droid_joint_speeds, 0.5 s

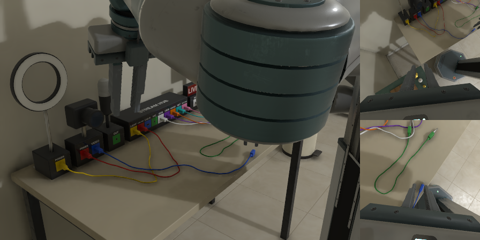R joints -38 -9 7 139 -19 -100 89, 152 -317 817, -6 -28 -96, -97 23 -1, 27. L joints 80 56 -75 129 87 -79 9, 507 195 1161, 16 -31 -94, -89 -46 0, 28. Torso joints 876. Base. Camera 397 848 1425, 1 -91 -41, -100 -1 0

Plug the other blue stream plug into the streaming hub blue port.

[-0.03, 0.03, 0.38, -0.11, 0.75, 0.11, 0.26, 0.79, 0.00, 0.00, 0.00, 0.00, 0.00, 0.00, 0.00, 0.78, -0.001, 0.000, 0.000, 0.000]
